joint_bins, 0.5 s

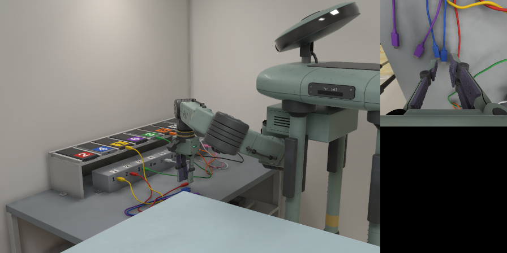R joints -101 112 73 132 -117 -87 55, 512 157 51, 0 0 -100, 100 2 0, 25. Torso joints 587. Base. Camera -461 1153 570, 67 -70 -23, -73 -69 -2

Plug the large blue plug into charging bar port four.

122 106 142 119 152 119 148 30 129 128 128 128
